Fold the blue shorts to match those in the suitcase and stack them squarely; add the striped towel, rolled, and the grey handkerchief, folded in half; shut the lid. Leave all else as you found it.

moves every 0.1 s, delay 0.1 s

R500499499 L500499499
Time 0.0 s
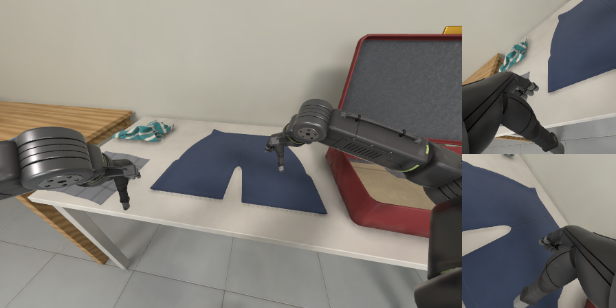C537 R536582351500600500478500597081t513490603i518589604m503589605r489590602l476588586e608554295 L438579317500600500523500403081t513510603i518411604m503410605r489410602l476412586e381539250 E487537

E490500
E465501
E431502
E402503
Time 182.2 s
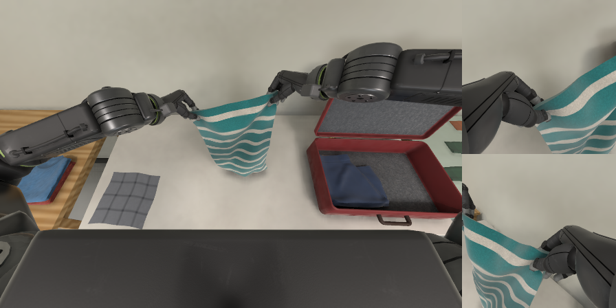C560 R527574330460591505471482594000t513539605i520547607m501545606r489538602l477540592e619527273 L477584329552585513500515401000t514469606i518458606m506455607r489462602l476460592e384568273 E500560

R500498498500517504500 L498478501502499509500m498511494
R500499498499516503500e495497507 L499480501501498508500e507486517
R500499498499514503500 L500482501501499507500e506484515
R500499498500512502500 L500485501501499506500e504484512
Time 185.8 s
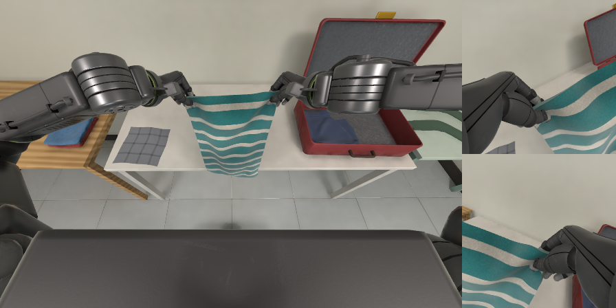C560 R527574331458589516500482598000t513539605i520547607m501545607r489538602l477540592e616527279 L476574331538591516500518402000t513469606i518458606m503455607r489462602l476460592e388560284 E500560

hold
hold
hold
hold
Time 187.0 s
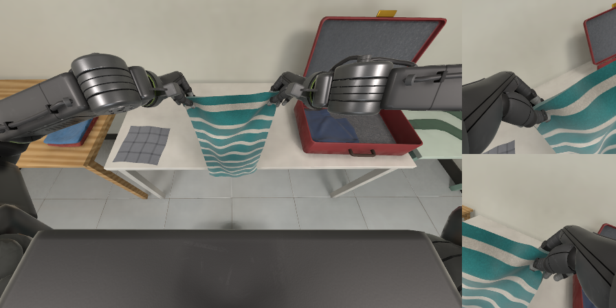C560 R527574330458589516500482598000t513539605i520547607m501545607r489538602l477540592e617527276 L476574331538591516500517401000t513469606i518458606m503455607r489462602l476460592e388560281 E500560

R500504498e499505501 L500503498e500505501
R500509499e499510501 L500509499e501510501
R500515499e499515501 L500514500e501516501
R500520499e500520501 L500519499e500520500
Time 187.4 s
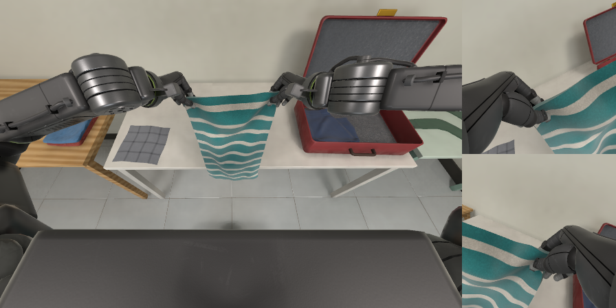C560 R527574331458589516500482598000t513539605i520547607m501545607r489538602l477540592e617527277 L476574331538591516500517401000t513469606i518458606m503455607r489462602l476460592e388559282 E500560

R500525499e500524501 L500525499e500524500
R500529499e500529502 L500530498e500528499
R500530498e500529502 L500530498e500529499
R500528499e500527502 L500528499e500528500
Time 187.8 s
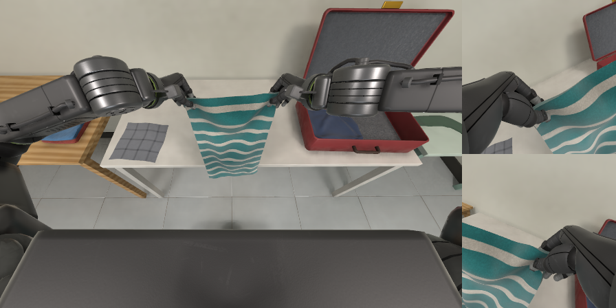C560 R527575331458589516500482598000t513539605i520547607m501545607r489538602l477540592e617527277 L476575331538591516500517401000t513469606i518458606m503455607r489462602l476460592e388559281 E500560

R500527499e499526501 L500526499e500526500
R500526499e499527500 L500526499e500527500
R500527498e500528500 L500527498e500528501
R500527498e500529500 L500528498e500529500
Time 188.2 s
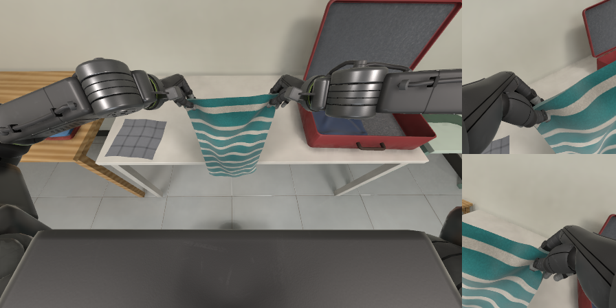C560 R527576331458589516500482598000t513539605i520547607m501545607r489538602l477540592e617527277 L476576331538591516500517401000t513469606i518458606m503455607r489462602l476460592e388559281 E500560

R500528498e500529501 L500528498e500529500
R500527499e500528501 L500527499e500528500
R500526499e499527501 L500526499e500527500
R500526499e499526500 L500526499e500527501
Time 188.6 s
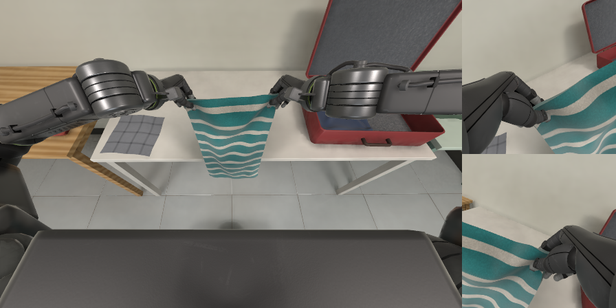C560 R527576331458589516500482598000t513539605i520547607m501545607r489538602l477540592e617527277 L476576331538591516500517402000t513469606i518458606m503455607r489462602l476460592e388559281 E500560

R500527499e499527500 L500527499e500528501
R500529499e499529501 L500529499e500530500
R500528499e500529501 L500528499e500529500
R500527499e500528501 L500526499e500528500
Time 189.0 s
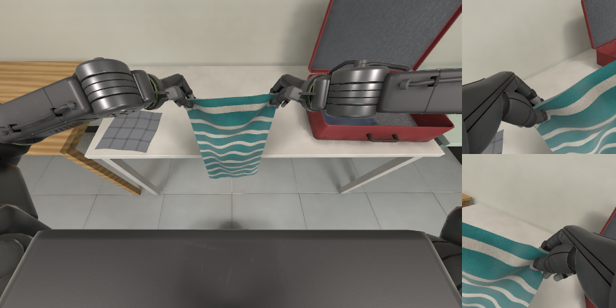C560 R527576331458589516500482598000t513539605i520547607m501545607r489538602l477540592e617527277 L476576331538591516500517401000t513469606i518458606m503455607r489462602l476460592e388559281 E500560

R500525499e500526500 L500525498e500527500
R500526498e500527500 L500526498e500527500
R500526498e500527500 L500526498e500527500
R500525498e500527500 L500525499e500527501
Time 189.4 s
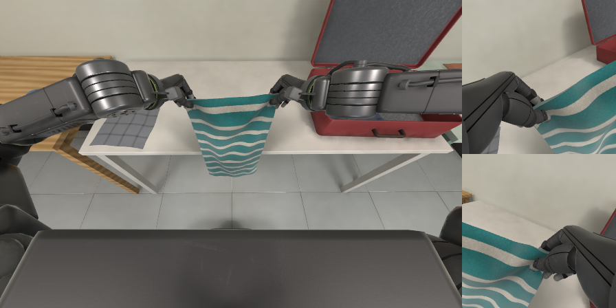C560 R527576331458589516500482598000t513539605i520547607m501545607r489538602l477540592e617527277 L476576331538591516500517401000t513469606i518458606m503455607r489462602l476460592e388559281 E500560

R500527499e499528501 L500527499e500528500
R500527499e499527501 L500527499e500528500
R500527499e499527501 L500527499e500528500
R500526499e499526500 L500526499e500527500
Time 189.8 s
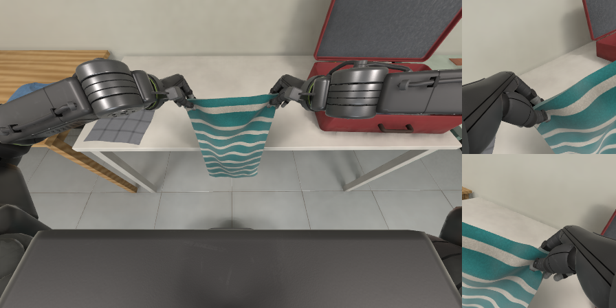C560 R527576331458589516500482598000t513539605i520547607m501545607r489538602l477540592e617527277 L476576331538591516500517401000t513469606i518458606m503455607r489462602l476460592e388559281 E500560

R500526499e500527500 L500526499e500528500
R500526499e500527500 L500526499e500527500
R500526499e500527501 L500526499e500527500
R500525499e500526501 L500525499e500526500
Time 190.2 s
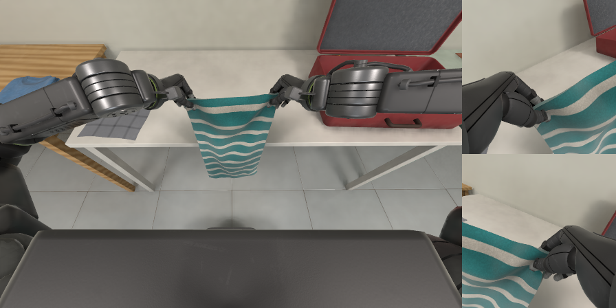C560 R527576331458589516500482598000t513539605i520547607m501545607r489538602l477540592e617527277 L476576331538591516500517401000t513469606i518458606m503455607r489462602l476460592e388559281 E500560

R500523499e500524500 L500523499e500524500
R500520499e499523499 L500520499e500523501
R500515499e499519498 L500515499e501520502
R500510499 L500510499
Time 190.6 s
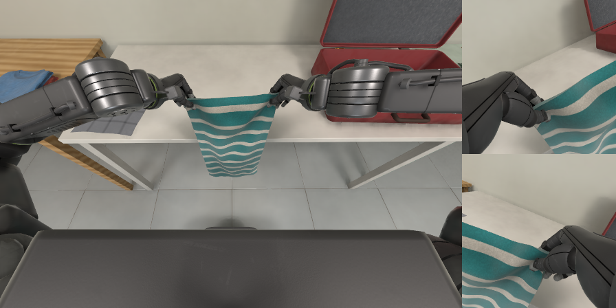C560 R527575331458589516500482598000t513539605i520547607m501545607r489538602l477540592e617527277 L476575331538591516500517401000t513469606i518458606m503455607r489462602l476460592e388559281 E500560

hold
hold
hold
hold
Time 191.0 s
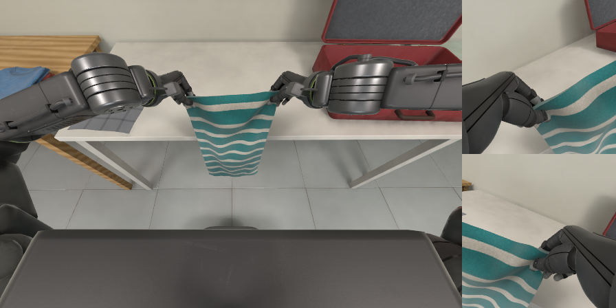C560 R527574331458589516500482598000t513539605i520547607m501545607r489538602l477540592e617527277 L476574331538591516500517402000t513469606i518458606m503455607r489462602l476460592e388559282 E500560

hold
hold
hold
hold
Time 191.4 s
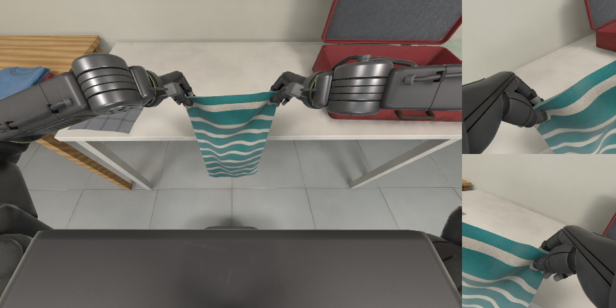C560 R527574331458589516500482598000t513539605i520547607m501545607r489538602l477540592e617527277 L476574331538591516500517401000t513469606i518458606m503455607r489462602l476460592e388560282 E500560

hold
B504501500
B512502500
B521503500
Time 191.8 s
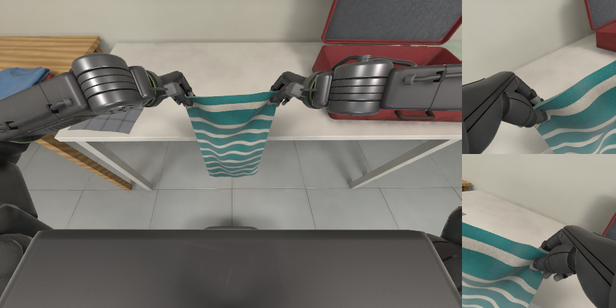C560 R527574331458589516500482598000t513539605i520547607m501545607r489538602l477540592e616527277 L476574331538591516500518402000t513469606i518458606m503455607r489462602l476460592e388560282 E500560

B529504501
B536506501
L499500500 B543507500
B549508500
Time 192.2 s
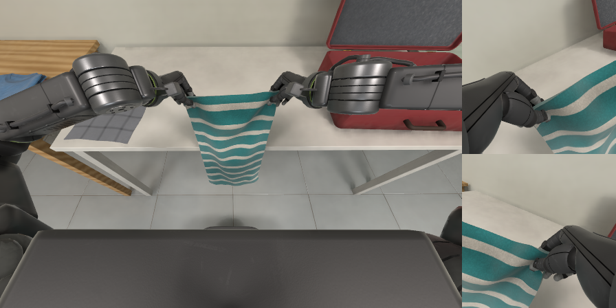C560 R527574331458589516500482598000t513539605i520547607m501545607r489538602l477540592e617527275 L476574331538591516500517401000t513469606i518458606m503455607r489462602l476460592e388560280 E500560

B553508501
B556508501
B558509501
B559509501
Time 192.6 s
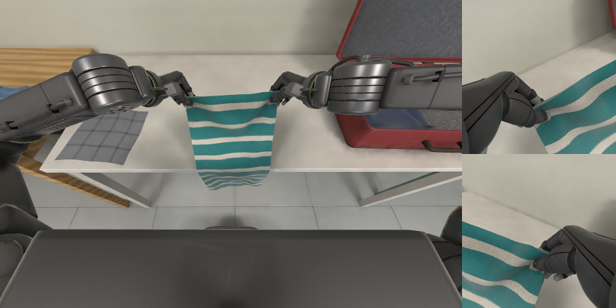C560 R527574331458589516500482598000t513539605i520547607m501545607r489538602l477540592e617527274 L476574331538591516500517401000t513469606i518458606m503455607r489462602l476460592e388560279 E500560

B557509501
B554509500
B550508500
B545507501
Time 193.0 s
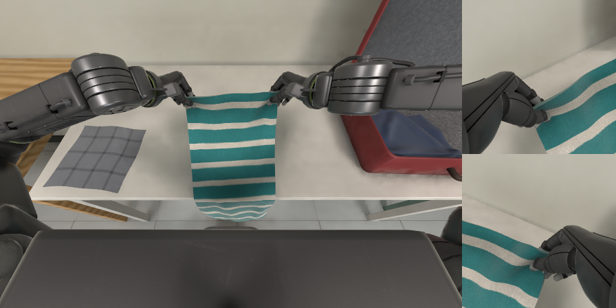C560 R527574331458589516500482598000t513539605i520547607m501545607r489538602l477540592e617527273 L476574331538591516500517401000t513469606i518458606m503455607r489462602l476460592e388560278 E500560

B538506501
B531505500
B523503500
B515502500
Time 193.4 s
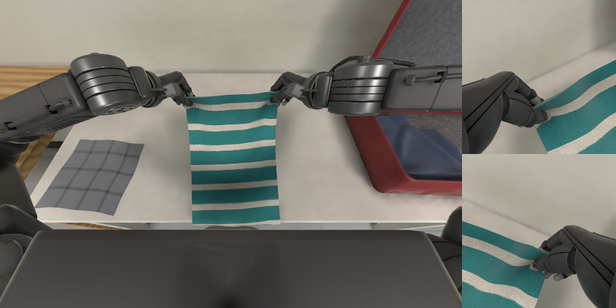C560 R527574330458589516500483598000t513539605i520547607m501545607r489538602l477540592e617527274 L476574330538591516500517401000t513469606i518458606m503455607r489462602l476460592e388559280 E500560

hold
hold
hold
hold
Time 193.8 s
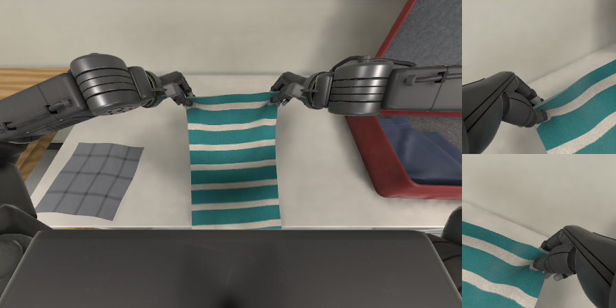C560 R527574330458589516500482598000t513539605i520547607m501545607r489538602l477540592e617527276 L476574330538591516500517402000t513469606i518458606m503455607r489462602l476460592e388559282 E500560

hold
hold
hold
R500503502 L500503503e499497500
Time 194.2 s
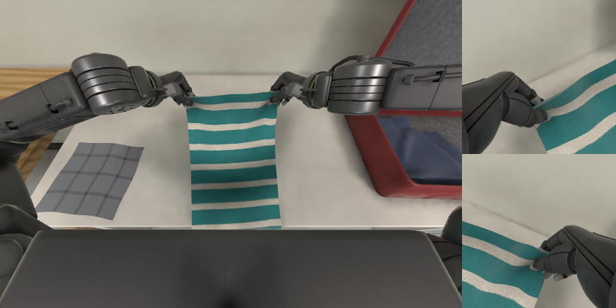C560 R527574331458589516500482598000t513539605i520547607m501545607r489538602l477540592e617527276 L476574331538591516500517401000t513469606i518458606m503455607r489462602l476460592e388560282 E500560

R500507508501500500500 L500507508501500500500e499496500
R500514516502500500500 L500514516502500499500e499500499
R500518522 L499518521503500499500
R500521525503500499500 L499521524
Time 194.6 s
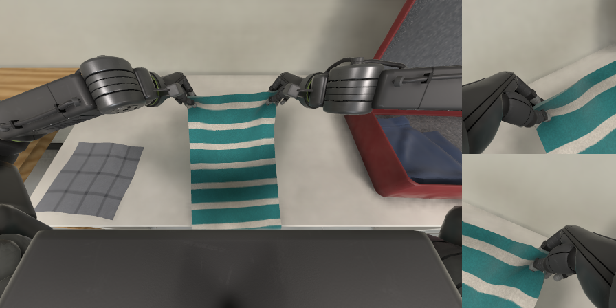C560 R527577334458589517500481598000t513539605i520547607m501545607r489538602l477540592e616528278 L476577334538591517500518402000t513469606i518458606m503455607r489462602l476460592e388559282 E500560

R500522526 L500522525503500499500
R500522527503500499500 L500521527503500499500
R501522527503500500500 L500521527503500499500
R500521527503500500500e491511515 L500521527503500499500
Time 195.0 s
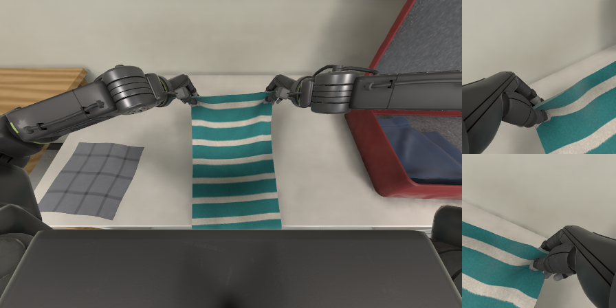C560 R527584343458589519500479598000t513539605i520547607m501545607r489538602l477540592e614532283 L475584343539590519500521402000t513469606i518458606m503455607r489462602l476460592e389562282 E500560

R501521527503501499500e490509515 L500521527503500499500
R500520528503501499500 L499521528503500499500
R500520528503500499500 L499521528503500499500
R500520528504500500500 L499520528504500499500
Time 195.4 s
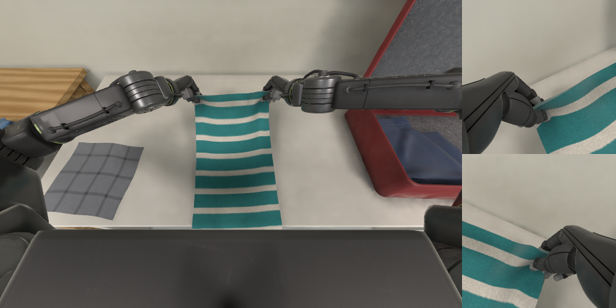C560 R527591352459589522500476597000t513539605i520547607m501545607r489538602l477540592e610535288 L475591352540589521500523403000t513469606i518458606m503455607r489462602l476460592e391566283 E500560

R501520528504500500500 L500520528504499500500
R501520528504500500500 L500520528504499500500
R501520529504500500500 L500520528504499500500
R500519529504501500500e485515515 L500519528504500500500
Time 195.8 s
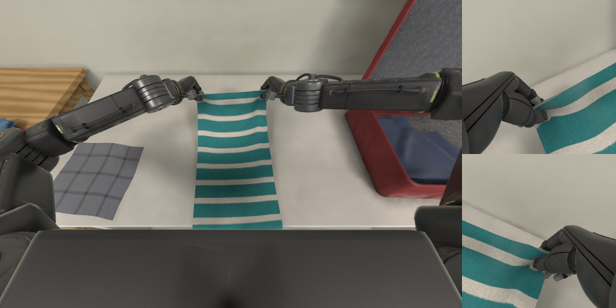C560 R527597362459588525499473596000t513539605i520547607m501545607r489538602l477540592e607540292 L475597362540588525500527404000t513469606i518458606m503455607r489462602l476460592e394570285 E500560

R500519529504501500500 L500519529504500500500
R500518529504500500500 L500518529504500500500
R500518530504500500500 L500518530504500500500
R501517530504500500500 L500517530504500500500
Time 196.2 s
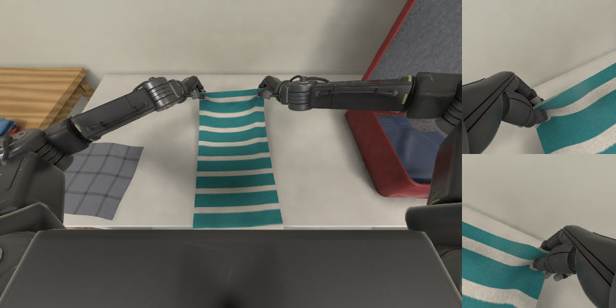C560 R527603372459587528499469595000t513539605i520547607m501545607r489538602l477540592e603544296 L475603371541587528500531405000t513469606i518458606m503455607r489462602l476460592e398573288 E500560

R500516530504501500500 L500516530504500500500
R500514531505501500500 L500515531505499500500
R500514531505501500500e482518511 L500514531505499500500
R501513532505500500500e480519512 L500513532505499500500
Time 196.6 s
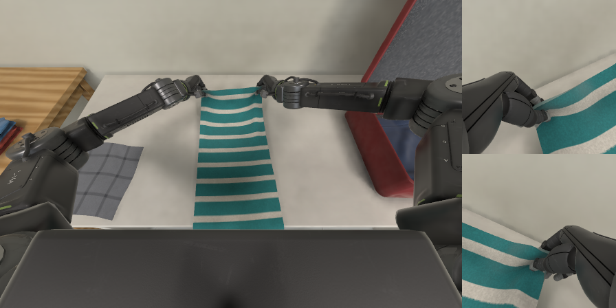C560 R527609382459586532500465594000t513539605i520547607m501545607r489538602l477540592e598550300 L475609382540586532500535406000t513469606i518458606m503455607r489462602l476460592e404576291 E500560

R501512531505500500500e479517511 L500512532505500500500
R500510530505500500500 L500510530505500500500
R500508527 L500508527505500500500
R500507521504501500500 L500506521
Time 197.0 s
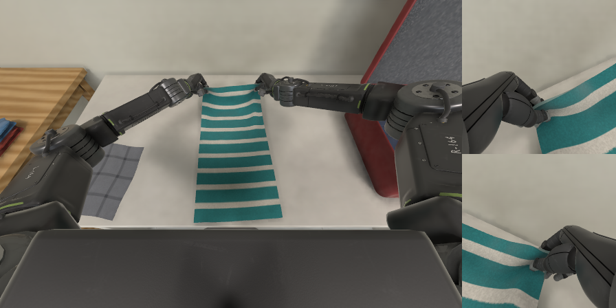C560 R527613392459584536499461592000t513539605i520547607m501545607r489538602l477540592e592556303 L475614392541584536500539408000t513469606i518458606m503455607r489462602l476460592e410579295 E500560

R500505516 L500504516503499500500
R500502509 L500501509
hold
L500499501
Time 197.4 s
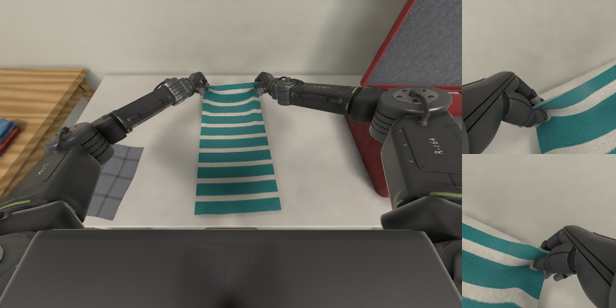C560 R527615397460583538500458591000t513539605i520547607m501545607r489538602l477540592e587560304 L475615397540583538500542409000t513469606i518458606m503455607r489462602l476460592e415579297 E500560

hold
hold
hold
R500499499502500500500 L500499498501500500500
R500499499504500500500 L500499498504500501500
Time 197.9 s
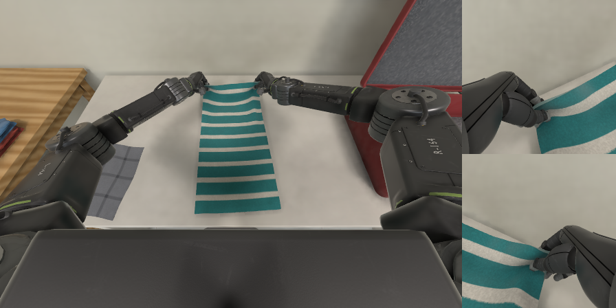C560 R527615398460583538500458591000t513539605i520547607m501545607r489538602l477540592e587560305 L475615398540583539501542409000t513469606i518458606m503455607r489462602l476460592e415580297 E500560

R500500498507500499500 L501500497507499501500
R499500497509499499500 L501500496510498501500
R500500497511500499500 L501501495511497502500
R500500497513500499500 L500501494512497502500
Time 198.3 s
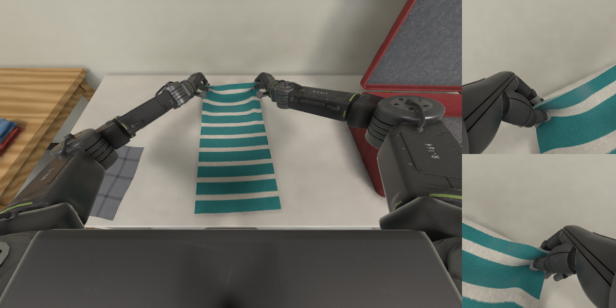C560 R527615398460580544499452587000t513539605i520547607m501545607r489538602l477540592e588564303 L475615397539580545501548413000t513469606i518458606m503455607r489462602l476460592e416583296 E500560

R500500496514500499500 L500501493513497502500
R500501495514500498500 L500501492514497502500e509529483
R500501495514500498500 L501501491514497502500
R500501495514500498500 L501501491514497502500
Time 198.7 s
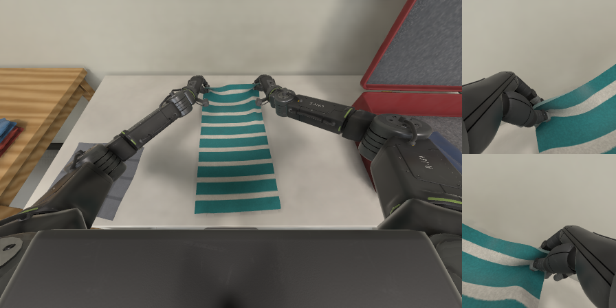C560 R526616397461574555498440580000t513539605i520547607m501545607r489538602l477540592e590573300 L475616396535574557502560420000t513469606i518458606m503455607r489462602l476460592e417592291 E500560

R500502494513500499500e498523490 L500502490513497502500
R500502493511500499500e498519492 L500502490511497502500
R500502493509501499500 L500502490509497502500
R500502492507501499500 L500502491507497502500
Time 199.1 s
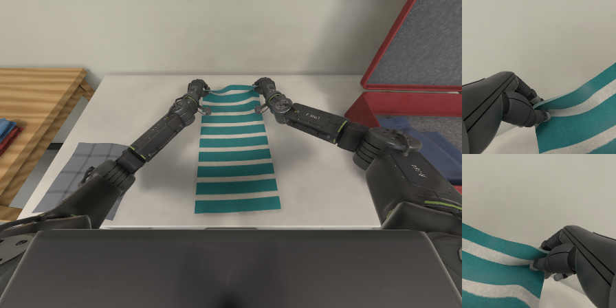C560 R527616396463567564497430571000t513539605i520547607m501545607r489538602l477540592e590580296 L475616393532567567503570429000t513468606i518458606m503455607r489462602l476460592e421601284 E500560

R499501492506501499500 L500502491506498502500
R499502491505501499500 L500502492505498501500
R499502491504501499500 L500503492504498501500
R500502491504501499500 L500502492504499501500
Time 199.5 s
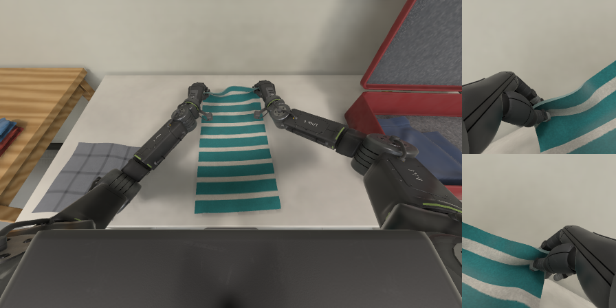C560 R527617394464563569497425566000t513539605i520547607m501545607r489538602l477540592e590584294 L475617391529563572503575434000t513468606i518458606m503455607r489462602l476460592e424606280 E500560

R500501492504501499500 L501502491504499501500
R499502491504501499500 L500502491504499501500
R499502491503501500500 L500502492503499501500
R499501491503501500500 L499502492503499501500
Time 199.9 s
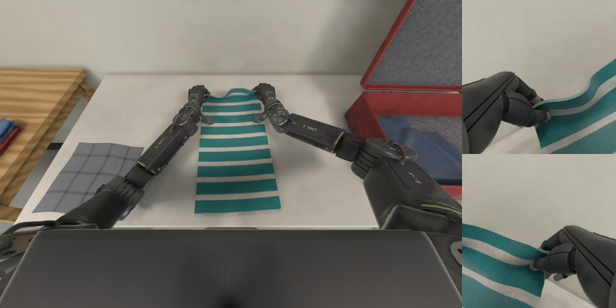C560 R527617391466560572497423563000t513539605i520547607m501545607r489538602l477540592e591586293 L475617389527560575503577437000t513468606i518458606m503455607r489462602l476460592e426610276 E500560

R500501492502501500500 L500501492502499501500
R500501492 L500501492
R500501491501501499500 L500501492501499501500
R500501491 L500501492
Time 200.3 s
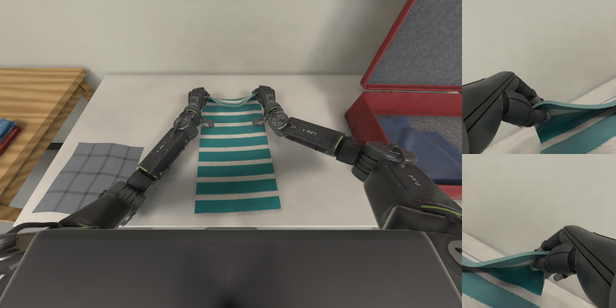C560 R527618389467559574497421562000t513539605i520547607m501545607r489538602l477540592e591587291 L475618386526559576503579438000t513468605i518458606m503455607r489462602l476460592e427612274 E500560

R500501491 L500502491
R500501492 L500501491
R500501492 L499501491
R499501492 L499501492500499500500
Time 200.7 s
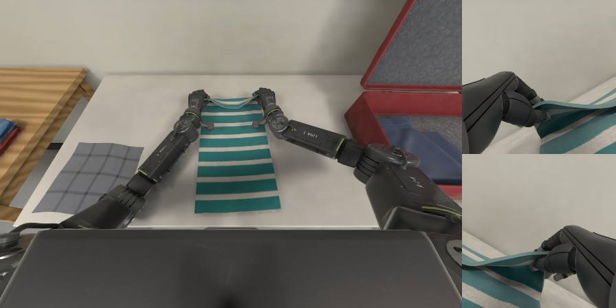C560 R527619387468559574497421561000t513539605i520547607m501545607r489538602l477540592e593588290 L475619384525559577503579439000t513468605i518458606m503455607r489462602l476460592e427613271 E500560

R499501492 L500501492
R499501493 L500500493
R500501494 L500500495
hold
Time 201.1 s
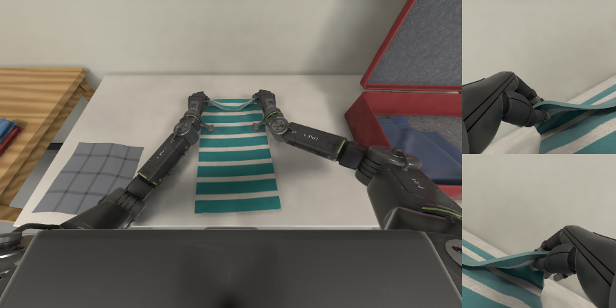C560 R527619384468559574497421561000t513539605i520547607m501545607r489538602l477540592e593588289 L475619382524559577503579438000t513468605i518458606m503455607r489462602l476460592e427614269 E500560

R500499498 L500500498
R500499499500501499500
hold
hold
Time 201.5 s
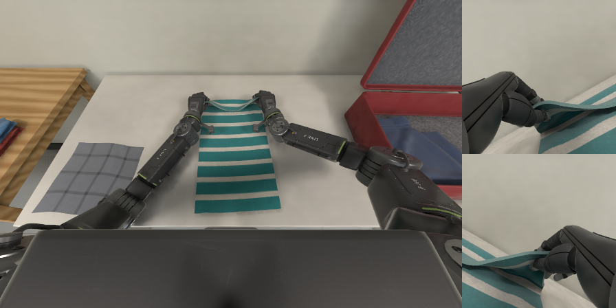C560 R527619384468559574497421561000t513539605i520547607m501545607r489538602l477540592e594588289 L475619381524559577503579438000t513468605i518458606m503455607r489462602l476460592e427614269 E500560

hold
hold
Le493495505
L500499499e482486513
Le473478520
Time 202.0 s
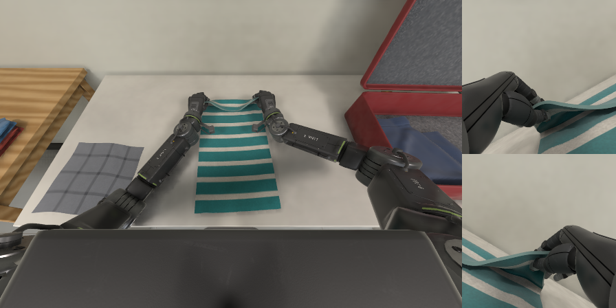C560 R527619384469559574497421562000t513539605i520547607m501545607r489538602l477540592e594588289 L475620381524559577503579438000t513468605i518458606m503455607r489462602l476460592e426614269 E500560

Le469471525
L499499499e470466527
Le473463529
Le477461530
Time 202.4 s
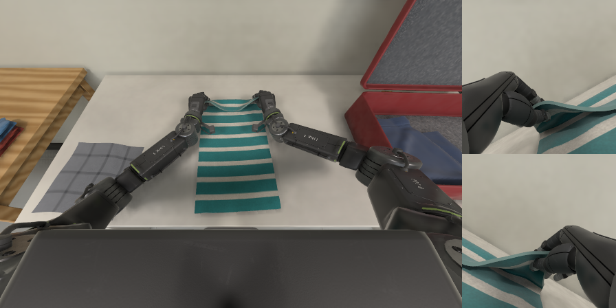C560 R527619384469559574497421562000t513539605i520547607m501545607r489538602l477540592e594588289 L476619381524559577503579439000t513468605i518457606m503455607r489462602l476460592e417606276 E500560

Le482459530
Le486458530
Le491457530
Le496458529
